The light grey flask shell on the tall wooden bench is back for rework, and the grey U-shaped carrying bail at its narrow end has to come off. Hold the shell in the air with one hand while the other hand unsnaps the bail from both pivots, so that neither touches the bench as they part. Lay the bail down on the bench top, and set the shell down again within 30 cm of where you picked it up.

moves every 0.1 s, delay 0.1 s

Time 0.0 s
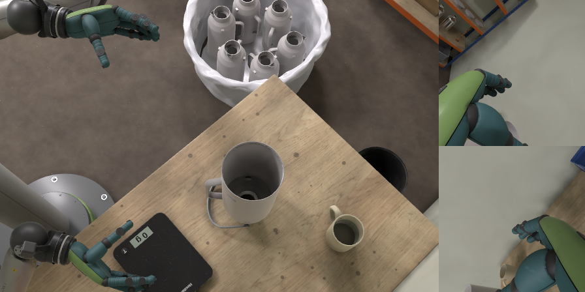C569 R449753296593493535536527410096t515488623i521606624m504606625r487607622l472604602e352811262 L448707386566499425425491434096t515512623i521394624m504394625r487393622l472396602e409765464

hold
R503498502499500502500t500506501i500494501m500494500r500494500l500496502
R509494504497500505500t500511501i500489501m500488500r500488500l500491504
R515490507495500508500t500511501i500488501m500488500r500488500
R519487510493500510500t500512500i500488500m500488500r500488500
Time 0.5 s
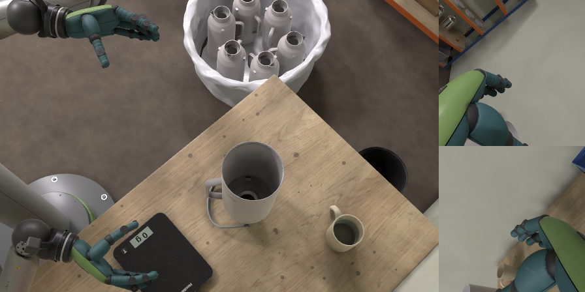C569 R452751297594499535534526410086t515496624i521597626m504598625r488598622l472598605e356809263 L448707386566499425425491434096t515512623i521394624m504394625r487393622l472396602e409765464

R524485512492500513500t500512500i500489500m500488500r500488500l501495503
R526483513491500514500t500512500i500489500m500488500r500488500l501491503e545465511
R528481514490501515500t500513500i500489500m500488500r500488500l500487503e544460513
R528481514490501515500t500506500i500498500m500499500r500495500l500490501e541458516
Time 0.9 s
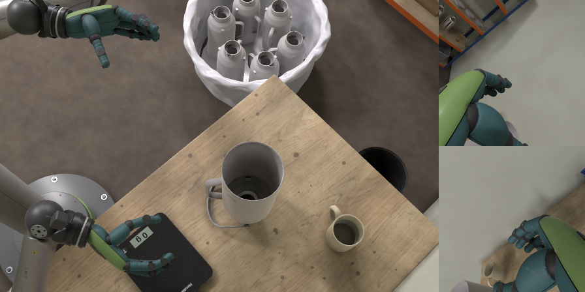C569 R462745302592521533529521407058t515510624i521583626m504583625r488583622l473589609e374797267 L449707386566499425425491434096t515512623i521394624m504394625r487393622l472396602e409765464

R529482515490500516500t501522497i500489499m500495499r500496500l500492500
R530484515490500515500t500501500i500496500m500496500r500497500l500498500
R533486517490500515500t500504500i500495500m500497500l500497500
R536491519490500515500t499493501i500502500m500498500e525456524
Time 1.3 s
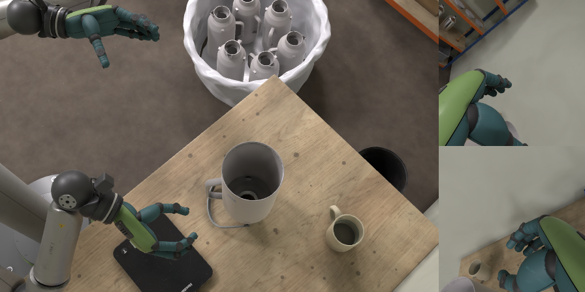C569 R475739309584547528525513404038t515523624i521574625m504577625r488577622l473580609e391779275 L449707386566499425425491434096t515512623i521394624m504394625r487393622l472396602e409765464

R540495521490500515500t500497500i500501500m500499500e522450522
R543500521491501514500t500497500e519453529
R541503519492501512500
R536506518493500510500
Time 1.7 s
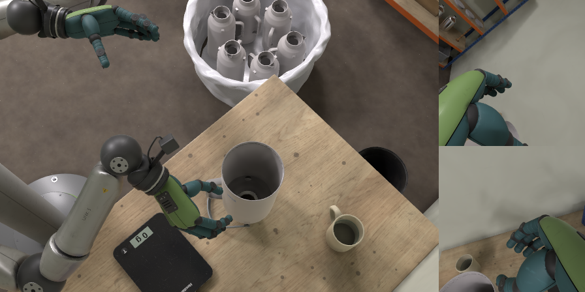C569 R493738318571568519522504403043t515518624i521576625m504576625r488576622l473578609e401759286 L448707386566499425425491434096t515512623i521394624m504394625r487393622l472396602e409765464

R528507514495500507500
R520506510497500504500e503482522
R512505506499500502500e501487511
R505502502
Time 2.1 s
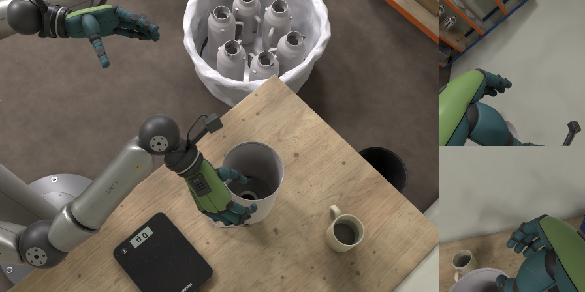C569 R504741323563576514522500402043t515518624i521576625m504576625r488576622l473578609e404747300 L449707386566499425425491434096t515512623i521394624m504394625r487393622l472396602e409765464

hold
hold
R501503500i500499500r500499500
R506512500t500505500i500495500m500495500r500495500l500495500
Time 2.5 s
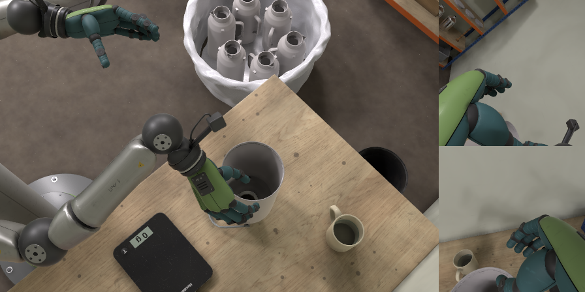C569 R505741323563576514522500402043t515518624i521576625m504576625r488576622l473578609e405746301 L448707386566499425425491434096t515512623i521394624m504394625r487393622l472396602e409765464

R510522501i500495500r500495500e500504502
R513532503i500495500m500495500r500495500l500495500e500505501
R513537502t500504500i500495500m500495500r500495500l500495500e500505499
R510535501500500500500i500495500m500495500r500495500l500495500e500508499
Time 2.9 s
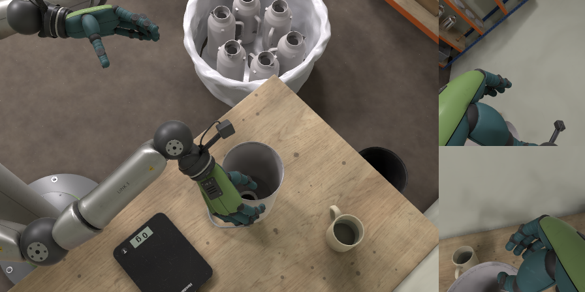C569 R509752324563576514522500402033t515522624i521570625m504571625r488571622l472573609e405748302 L448707386566499425425491434096t515512623i521394624m504394625r487393622l472396602e409765464

R506529500t500504500i500495500m500495500r500495500l500495500
R503521501t500504500i500495500m500495500r500495500l500495500
R502514501t500504500i500495500m500495500r500495500l500495500
R501507500t500504500i500495500m500495500r500495500l500495500
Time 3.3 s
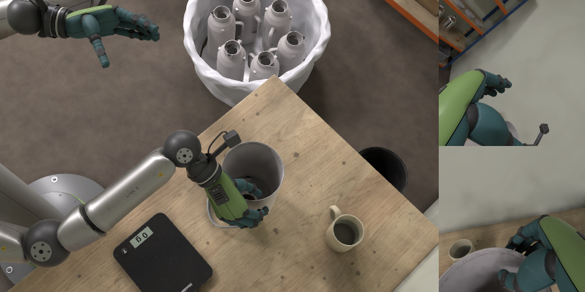C569 R512764324563576514522500402022t515527624i521564626m504564625r488564622l472567609e404752302 L449707386566499425425491434096t515512623i521394624m504394625r487393622l472396602e409765464

R500502500t500504500i500494500m500495500r500495500l500495500
Rt500504500i500494500m500495500r500495500l500495500
Rt500504500i500494500m500495500r500494500l500495500
Rt500505500i500494500m500495500r500494500l500495500
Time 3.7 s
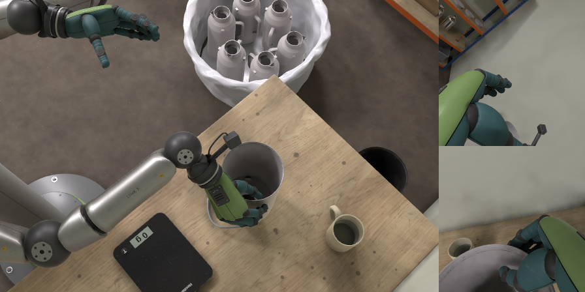C569 R512765324563576514522500402011t515531624i521557626m504558625r488558622l472560609e404753302 L448707386566499425425491434096t515512623i521394624m504394625r487393622l472396602e409765464

Rt500505500i500494500m500495500r500494500l500495500
Rt500505500m500495500l500495500
Rt500505500m500496500
Rt500501500i500496499m500499500r500497500l500496500
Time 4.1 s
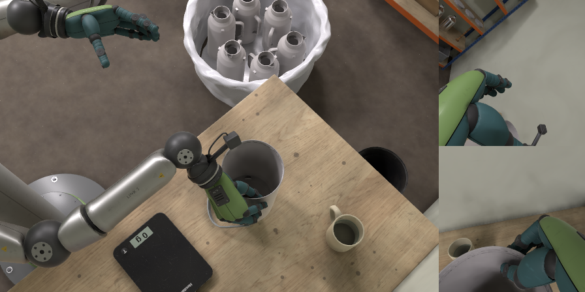C569 R512765324563576514522500402001t515536625i521552626m504553626r488552622l472554609e404753302 L448707386566499425425491434096t515512623i521394624m504394625r487393622l472396602e409765464

Rt502519492i499487495m500495497r500495500l500495500
R500499500t505536480i498478489m501490493
R500497500t507546469i496472484m501487491r501493496
R500493500t507544470m501487492r502491495
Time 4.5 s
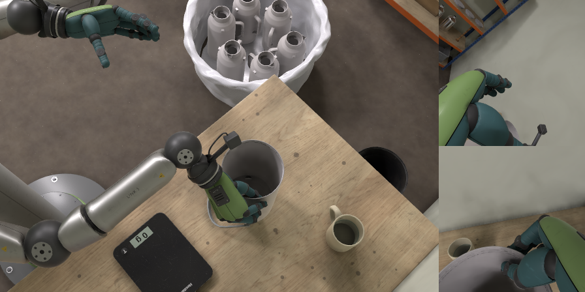C569 R512765324563577514522500402000t515539624i521550626m505552625r487549623l472549609e404753302 L449707386566499425425491434096t515512623i521394624m504394625r487393622l472396602e409765464

R500490500t507544471i497471484
R500490500r502494497
R500492501m501487493e500491500
R500494500
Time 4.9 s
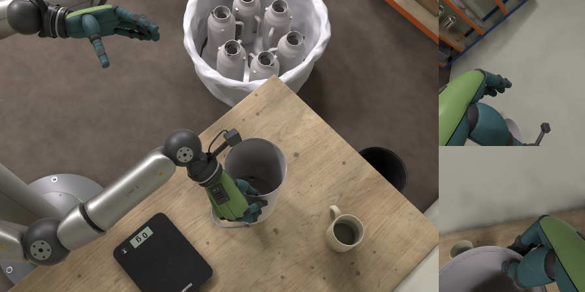C569 R512761324563577514522500402000t515539624i521550626m504551624r488548622l472549609e405751302 L449707386566499425425491434096t515512623i521394624m504394625r487393622l472396602e409765464

hold
hold
hold
R500500501501497500500
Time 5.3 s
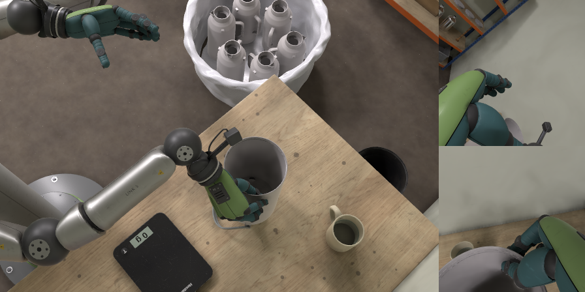C569 R512760324563576514522500402000t516539624i521550626m506551625r488548622l472549609e405749302 L449707386566499425425491434096t515512623i521394624m504394625r487393622l472396602e409765464

R500501501502493501500
R499501500502489501500
R499500500502487500500
R500501502503485501500
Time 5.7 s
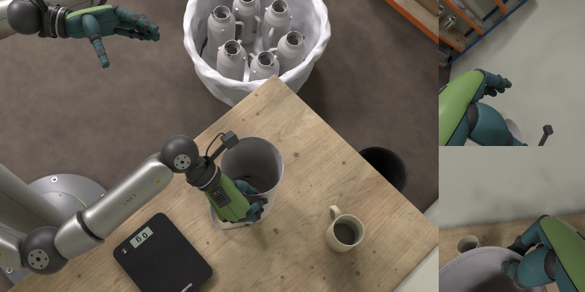C569 R512761325560577523534501406000t516539624i521550626m506551625r488548622l472549609e404751298 L449707386566499425425491434096t515512623i521394624m504394625r487393622l472396602e409765464

R501502503503483501500
R500501504502482501500
R499501506502481500500
R498500509501482500500e497503487
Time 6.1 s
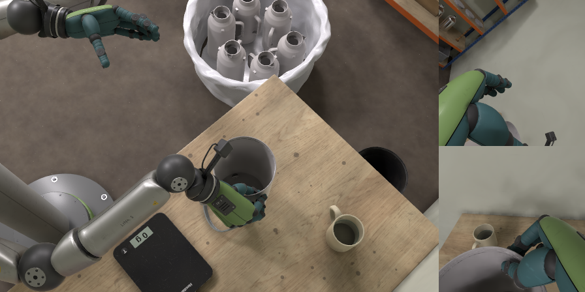C569 R512762327551576540557504418000t516539624i521550626m506551625r488548622l472549609e402755290 L449707386566499425425491434096t515512623i521394624m504394625r487393622l472396602e409765465

R497499511501482500500e497501490
R497499512501482500500e498502494
R497500512501482500500e499502497
R497500513501482501500e499501499
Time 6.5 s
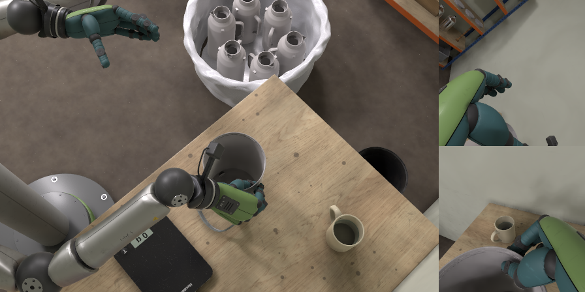C569 R510762333538576552577504437000t516539624i521550626m506551625r488548622l472549609e401756286 L449707386566499425425491434096t515512623i521394624m504394625r487393622l472396602e409765464

R496500514500482501500e500500501
R495500515500482500500
R495500515501482500500
R495500514501482501500
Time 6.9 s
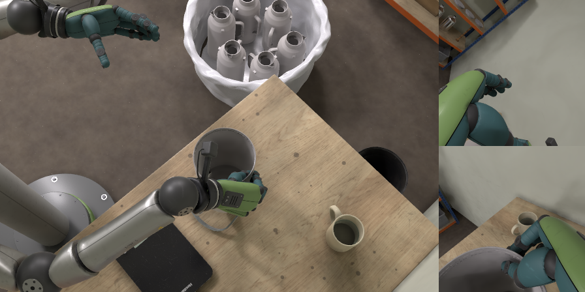C569 R508762339523576561592504460000t516539624i521550626m506551625r488548622l472549609e401757286 L449707386566499425425491434096t515512623i521394624m504394625r487393622l472396602e409765464

R493499516500481500500
R492499516500482500500
R492500516500482501500
R492501516501482501500
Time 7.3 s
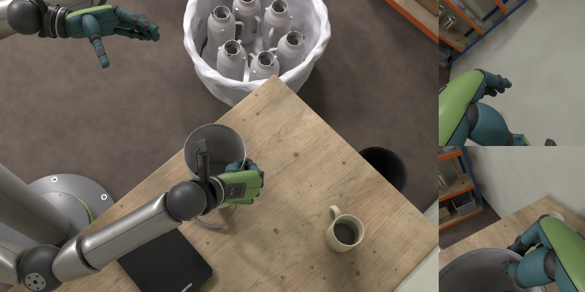C569 R504762346505576565599504487000t516539624i521550626m506551625r488548622l472549609e402756290 L449707386566499425425491434096t515512623i521394624m504394625r487393622l472396602e409765464

R491501517501482500500
R490501517500482500500
R490501517499482501500
R490503516500483501500
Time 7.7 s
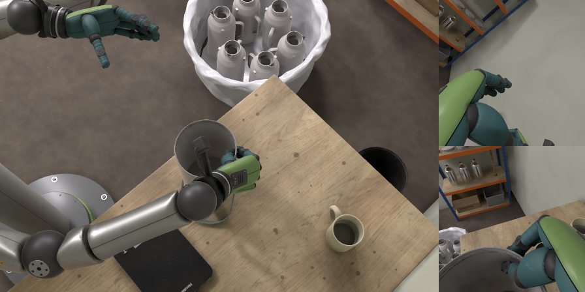C569 R500763354487576564599504515000t516539624i521550626m506551625r488548622l472549609e404754296 L449707386566499425425491434096t515512623i521394624m504394625r487393622l472396602e409765464

R490503514500485500500
R491503511500488500500e501486513
R493503508499491501500e501485511
R495502505499493501500e500488511
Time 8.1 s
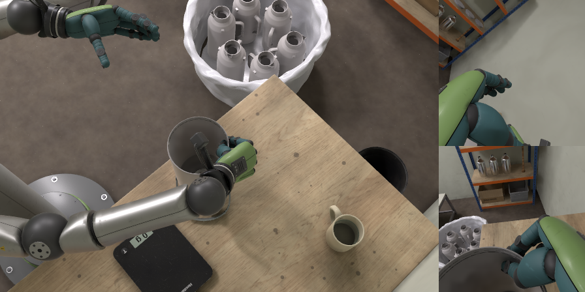C569 R495765360474576560594504535000t516539624i521550626m506551625r488548622l472549609e405748304 L449707386566499425425491434096t515512623i521394624m504394625r487393622l472396602e409765464

R497501504500496501500e500492508
R499500501500498500500
Rt508544471m499488494
hold
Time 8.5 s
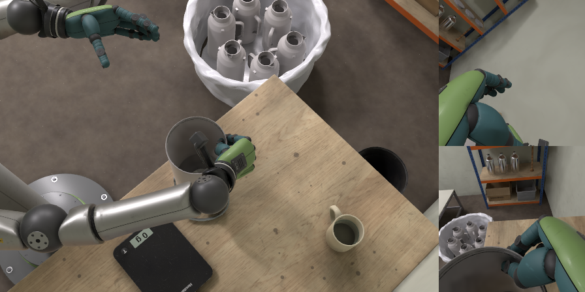C569 R494765361471576558591504540000t516539624i521550626m505551625r488548622l472549609e405744308 L449707386566499425425491434096t515512623i521394624m504394625r487393622l472396602e409765464

hold
R499500500t504525489i498485494m501494497r500497498 Lt500495501i500505501m500506500r500506500l500504502
Rt500501500i501500500m501500500r500500501 Lt500489501i500511501m500511500r500511500l500508504
R500501500t500499500i499501500m500501500r500501500l500501500 Lt500489501i500512501m500512500r500512500l500508504
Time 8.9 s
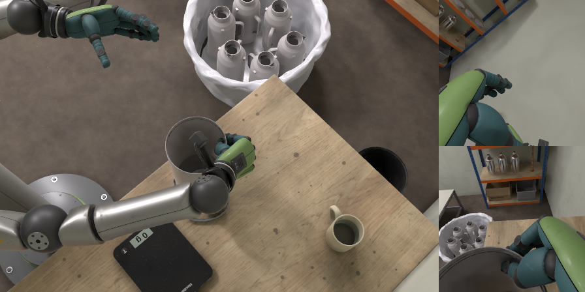C569 R494765361471576558591504540000t517538624i525549625m504551625r488548621l472549609e405745307 L449707386566499425425491434096t515509624i521398625m504397625r487397622l472398604e409765464

Rt499500500i496503501m500502500r500502500l500502500 Lt500488500i500512500m500512500r500512500
Rt499499499i498502500m501502499r500503500l500503500 Lt500488500i500511500m500512500r500512500l501506503
Rt499499499i499502500m501503500r500503500l500504500 Lt500488500i500511500m500512500r500512500l501510503
Rt499493499i500507498m500509500r501509500l499512500 Lt500487500i500511500m500512500r500512500l500514502
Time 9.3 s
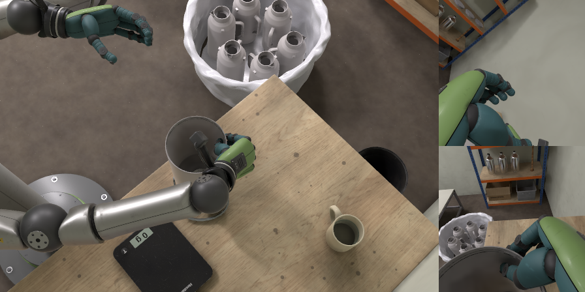C569 R494765361471576558591505540002t516535624i521552626m505553625r488550622l472551609e405744308 L448707386566499425425491434065t515494624i521414626m504413625r488412622l472406608e409765464

R500500500t499486499i500521498m499514500r500513500l500518500 Lt500489500i500511500m500512500r500512500l500514501
Rt499485500i500522499m499515500r500516500 Lt500490500i500511500m500511500r500511500l500511500
Rt500492501i500514500l500510500 Lt500493500i500506500m500505500r500505500l500504500
Rt500498501i500503501r499509500l501507500 Lt500498500i500504500m500504500r500503500l500505500
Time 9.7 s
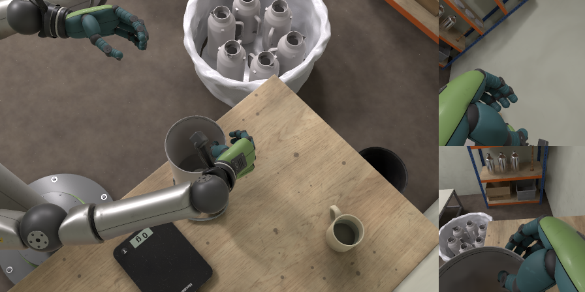C569 R494765361471576558591505540033t515522623i521571625m504568625r488565622l472568609e405744308 L448707386566499425425491434038t515481624i521427626m504427625r488427622l473423609e409765464

Lt500501500i500501500m500501500
Rt500501500 Lt500494499i500505499m500503499
Rt500501500 Lt500498500i500501500m500501500r500501500
Lt500494499i500503499m500502499
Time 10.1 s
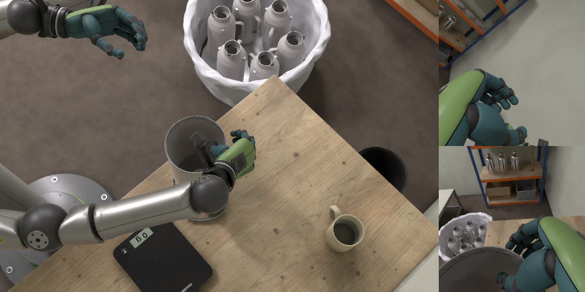C569 R494765361471576558591505540034t515522624i521571626m504571625r487572622l473574609e405744308 L448707386566499425425491434031t515477624i521431625m504430625r488428622l472427609e409765464

Lt500501500i500498500m500499500
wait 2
R501500499500502500500 L500503500500501500500
R501499497500505499500e499513477 L500509500500503500500
R500500496500509498500 L501516501500505499500
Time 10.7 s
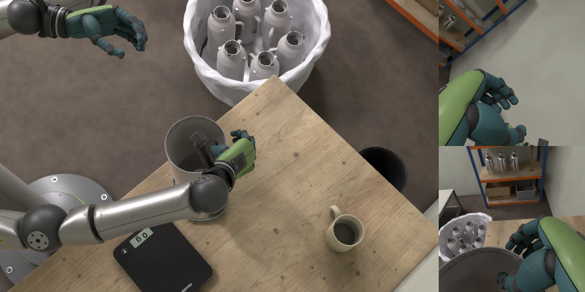C569 R494765361471576558592505539034t515522624i521571626m504571625r487572622l473574609e405745307 L448707386566499425425491434032t515477624i521430625m504429625r488429622l472427609e409765465

R499500495501512498500 L502523501501506499500
R499499495501514498500 L501527501501507499500
R499499493501516498500 L501530501500509499500e471521524
R498500491501518498500 L501532501500509499500e466519527
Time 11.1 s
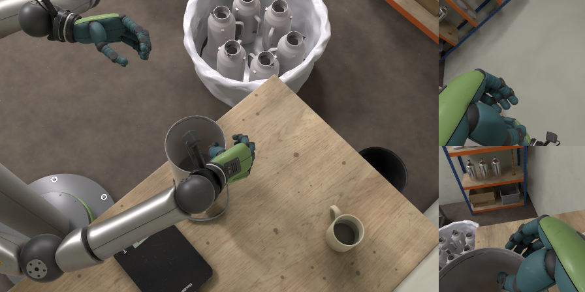C569 R495765359484577562597502523034t515522624i521571626m504571625r487572622l473574609e403753293 L449717387559499419419492441032t515477624i521430625m504429625r488429622l472427609e401774472

R498500490500519499500 L501533501501509499500
R498500490500518500500 L502532501501509499500
R498500491500518501500 L503532502500509499500
R497500490500519500500 L502533501500510499500
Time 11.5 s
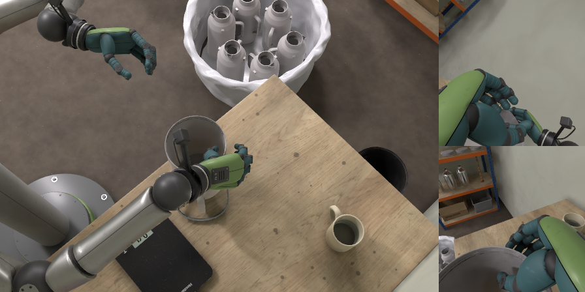C569 R494765355504577564600499495034t515522624i521571626m504571625r487572622l473574609e400757281 L449731387547499412412494453032t515477624i521430625m504429625r488429622l472427609e387782482

R497500490500519500500 L502532501501510499500e471502518
R496501491500518501500 L502532501501509499500e474499516
R495500491500518500500 L502532501501509499500e477499513
R494500491500519500500 L502533501501509499500e480498511
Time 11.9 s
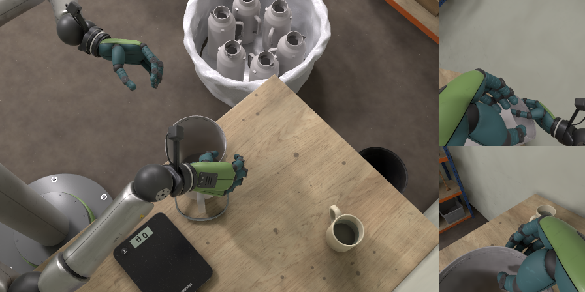C569 R494765350521577561595500468034t515522624i521571626m504571625r487572622l473574609e398757276 L449745387534499406406496466032t515477624i521430625m504429625r488429622l472427609e374784490

R494500492500519500500 L502532501500509499500
R493500493500518500500e501496501 L502532501500509499500
R493500493500518500500e502495503 L502532501501509499500
R492500493500519500500 L502533501501510499500
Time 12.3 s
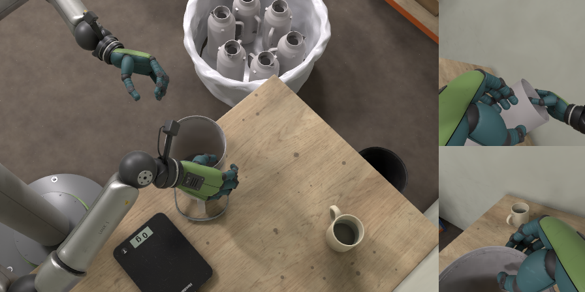C569 R491765346538576553582499442034t515522624i521571626m504571625r487572622l473574609e397757275 L450760387520499402402498480032t515477624i521430625m504429625r488429622l472427609e366783494

R492500495500518501500 L503532501501509499500
R492499496500517501500 L503529501500508499500
R492499496500516500500 L502525500500507499500
R493500497499514500500 L501520500501506500500
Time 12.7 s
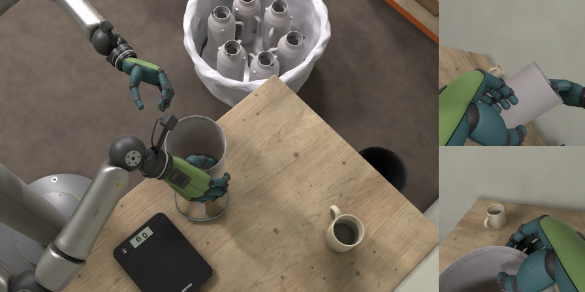C569 R488765343550576541563500422034t515522624i521571626m504571625r487572622l473574609e399756279 L450774387507499400400499493032t515477624i521430625m504429625r488429622l472427609e366779496

R495501497499511500500 L501515501501504500500
R497501498500507500500 L501509501500503500500
R498500500500503500500 L500504500
R499500500
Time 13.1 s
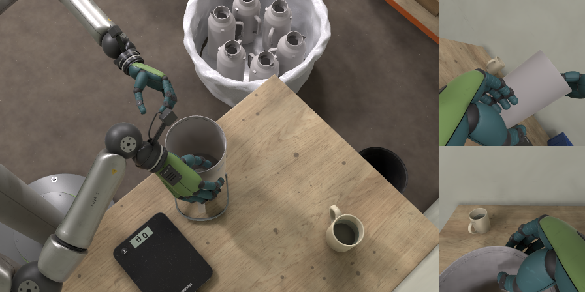C569 R486765342557576531549500413034t515522624i521571626m504571625r487572622l473574609e400755282 L450781388500500400400500500032t515477624i521430625m504429625r488429622l472427609e368776496

R500500500
hold
Rt500505500i500494500m500496500r500494500l500496500
R499501500
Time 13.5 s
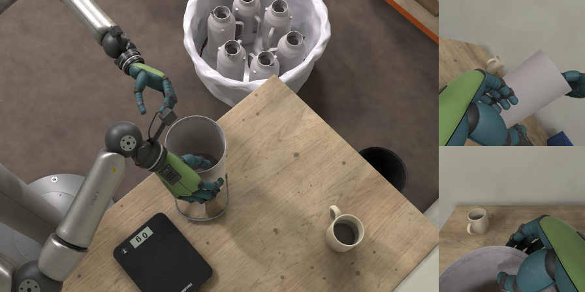C569 R486765342557576531548500412034t515522624i521571626m504571625r487572622l473574609e400755282 L450781388499500400400500501032t515477624i521430625m504429625r488429622l472427609e368776496

Ri500494500m500496500r500494500l500496500
Rt500504500i500494500m500495500r500494500l500495500
Rt500504500i500494500r500494500l500495500
Rt500504500i500494500m500495500r500494500l500495500
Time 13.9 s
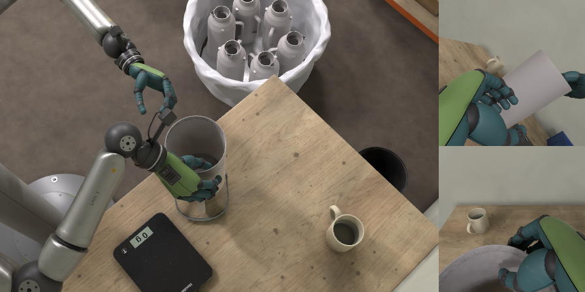C569 R486765342557576531548500412021t515528624i521563626m504565625r487563622l473568609e400756282 L450781388499500400400500501032t515477624i521430625m504429625r488429622l472427609e368776496

Rt500504500i500493499m500495500r500494500l500495500
Rt500504500i500494499m500495500r500494500l500495500
Rt500504500i500494500m500495500r500494500l500494500
Rt500504500i500496500m500495500r500494499l500494500
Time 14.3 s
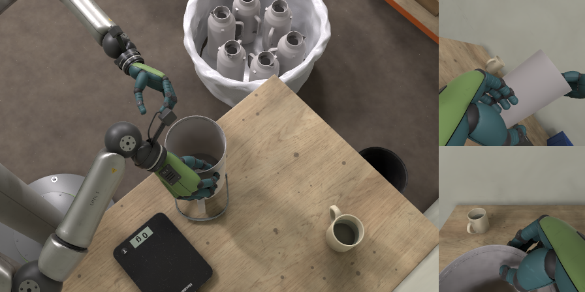C569 R486765342557576531548500412009t515533624i521555625m504559625r487556622l473562609e400756282 L450781388499500400400500501032t515477624i521430625m504429625r488429622l472427609e368776496

Rt499504500i500496500m500495500l500494500
Rt499505500i500499500m500495500l500494500
Rt500505500m500495500
Rt501508497i499495498m500498499r501497500l500496500
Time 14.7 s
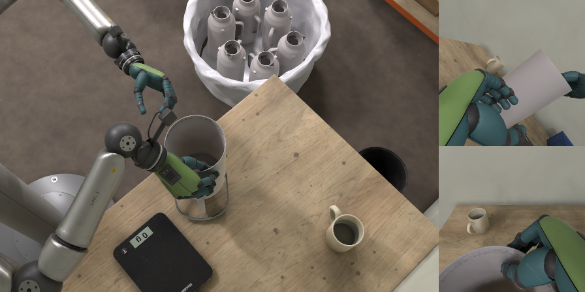C569 R486765342557576531548500412001t515537625i521553626m504554625r487552621l472554610e400756282 L450781388499500400400500501032t515477624i521430625m504429625r488429622l472427609e368776496

R499496500500499500500t503526488i498484493m500494496r501496500l500496500
R499488500500497500500t506541475i497475487m501489493r501493497e500491496
R498477500500494500500t508544471i498473485m501488493r501493496e499486494
R497468500500491500500t508544471i499472484m501487493r501493497e498485492
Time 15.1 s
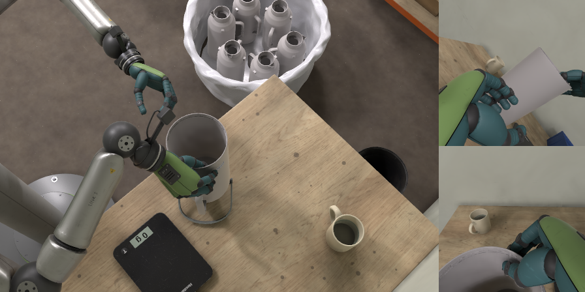C569 R485762342556577532551499414000t514540624i520551625m505552625r487550622l472550610e400754281 L450781388499500400400500501032t515477624i521430625m504429625r488429622l472427609e368776496

R495462501501487500500i497473485e497483490
R494459500501484501500e496482488
R493461500501483501500e495484488
R493467501501482500500
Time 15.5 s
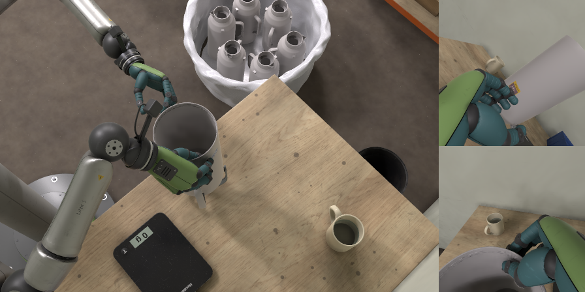C569 R483745342547577543568500426000t515540624i521551625m505552624r487549622l472549610e399747277 L450781388499500400400500501032t515477624i521430625m504429625r488429622l472427609e368776496

R492475501500482500500
R491481501500482500500
R491485502501482500500
R491488502501482500500m500489494r502493496
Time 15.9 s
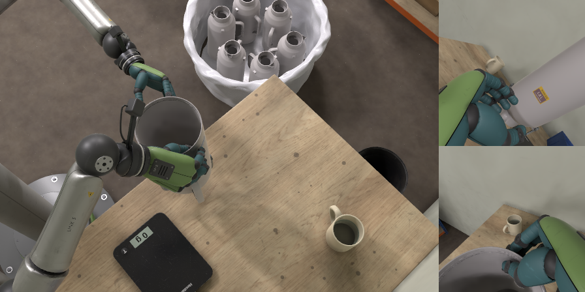C569 R479735344534577554585499448000t515540624i521551625m505552624r487549622l472549610e397743272 L450781388499500400400500501032t515477624i521430625m504429625r488429622l472427609e368776496

R492489501501483500500
R492488502501482500500
R491488502500482501500
R491488502500482501500e498496497
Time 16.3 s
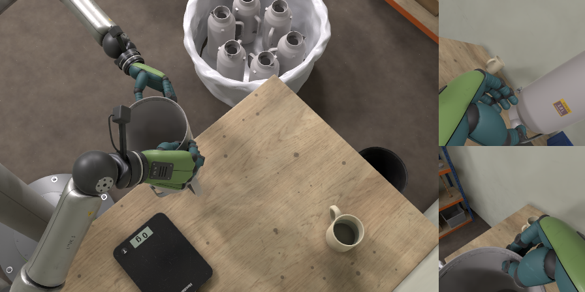C569 R474730345518576562596499473000t515540624i521551625m505552625r488549621l472549610e395744269 L450781388499500400400500501032t515477624i521430625m504429625r488429622l472427609e368776496

R492488502501483500500
R492488502501482500500
R491488503500482501500
R491488503500482501500
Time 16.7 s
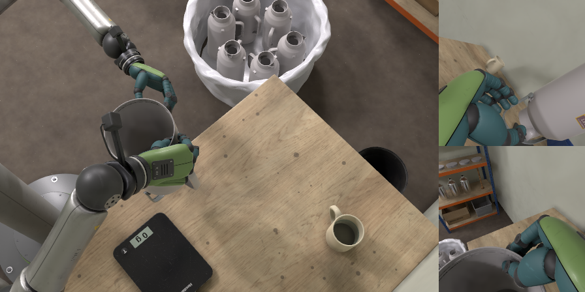C569 R470725346501576565600500500000t515540624i521551625m505552625r488549621l472549610e395743269 L450781388499500400400500501032t515477624i521430625m504429625r488429622l472427609e368776496

R492488503500483500500 L499501498
R492488503500482500500 L498502495
R491488503500482501500 L496504490
R491488503500482501500 L494507485
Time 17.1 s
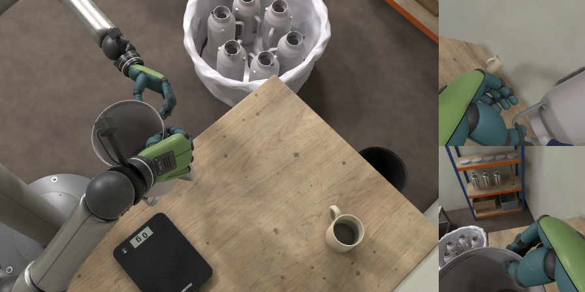C569 R465720347483577562596499526000t515540624i521551625m505552625r488549621l472549610e397741273 L450781386499500400400500501032t515477624i521430625m504429625r488429622l472427609e368777496

R492489503500484501500 L492508482
R493491503500486500500 L492508481
R495492502500489500500 L493507484
R496494501500492501500 L495505488
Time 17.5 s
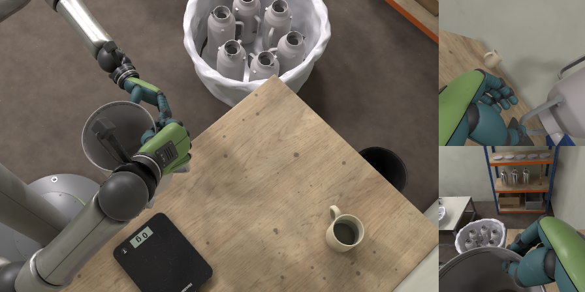C569 R461716348469577556588500548000t515540624i521551625m505552625r488549621l472549610e399737279 L446785378499500400400500501032t515477624i521430625m504429625r488429622l472427609e368785492

R497497501500495501500 L497503494
R499498501 L498501497
hold
hold
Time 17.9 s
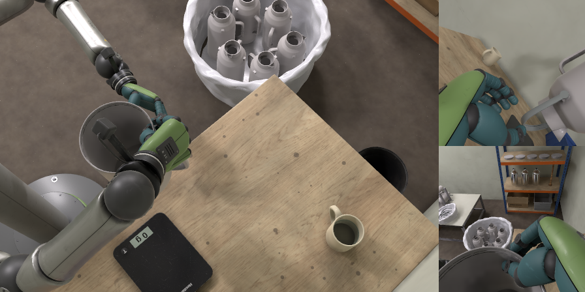C569 R460714349465576555584500554000t515540624i521551625m505552625r488549621l472549610e400735282 L445786376499500400400500501032t515477624i521430625m504429625r488429622l472427609e368789490

hold
L504499493502502500500t500498500r500501500l500501500
L508498484504505500500t501490498i500504499m500502499
L509498476505505500500t500497500i500501500m500500501
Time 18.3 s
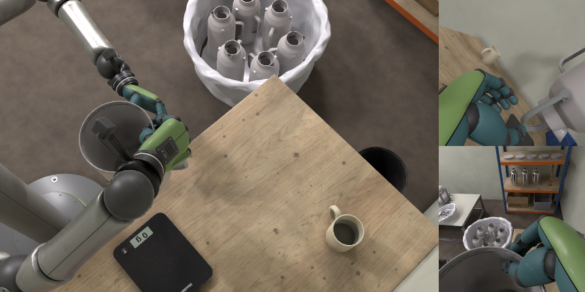C569 R460714349465576555584500554000t515540624i521551625m505552625r488549621l472549610e400735282 L446786373497502400400500503031t515476624i521430625m504429625r488429622l472427609e370788489

L507500471505505500500t501490498i500505499m500503500
L503501471t499505501i500499501m500500501
L500501475502501501500
L498501480i500497501
